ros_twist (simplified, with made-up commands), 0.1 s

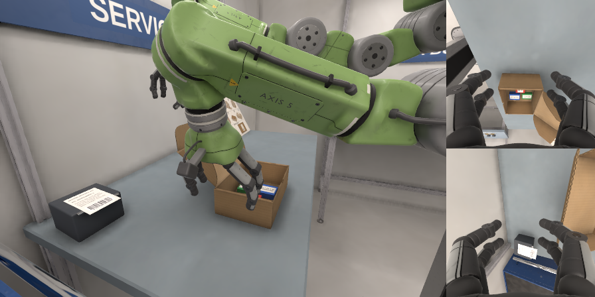R 771 -58 1160, 37 -7 -93, -91 16 -37, 63, tips 18 -39 147, 18 39 147, -18 39 147, -18 -40 146. L 532 189 1010, -6 -34 -94, 98 -18 0, 100, tips 19 58 146, 18 -58 146, -18 -58 147, -18 58 147. Base. Camera 439 526 1207, 25 -92 -31, -96 -26 -2

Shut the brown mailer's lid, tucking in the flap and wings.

right_twist: {linear: {x: -0.005, y: -0.001, z: 0.002}, angular: {x: 0.00, y: 0.00, z: 0.00}}
right_gripper: {position: 0.063}
right_thumb: {thumb_x: 0.000, thumb_y: 0.000, thumb_z: 0.000}
right_index: {index_x: 0.000, index_y: 0.000, index_z: 0.000}
right_middle: {middle_x: 0.000, middle_y: 0.000, middle_z: 0.000}
right_ring: {ring_x: 0.000, ring_y: 0.000, ring_z: 0.000}
left_twist: {linear: {x: -0.004, y: -0.001, z: 0.002}, angular: {x: 0.00, y: 0.00, z: 0.00}}
left_gripper: {position: 0.100}
left_thumb: {thumb_x: 0.000, thumb_y: 0.000, thumb_z: 0.000}
left_index: {index_x: 0.000, index_y: 0.000, index_z: 0.000}
left_middle: {middle_x: 0.000, middle_y: 0.000, middle_z: 0.000}
left_ring: {ring_x: 0.000, ring_y: 0.000, ring_z: 0.000}
cmd_vel: {linear: {x: -0.019, y: 0.033}, angular: {z: -0.03}}
